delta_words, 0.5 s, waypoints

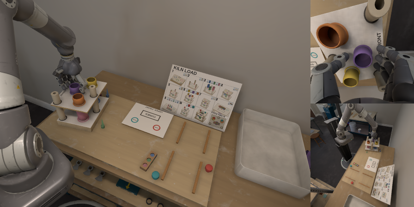R -381 684 845, -1 100 1, -89 -1 45, 77, tips 0 -51 176, 30 49 178, 0 50 178, -30 49 178. Base. Camera 1711, 5 67 74, 100 -8 0

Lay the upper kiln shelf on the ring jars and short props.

R up 60 tipaway 0 open 58t500467500i500532500m500532500r500533500 B500500500
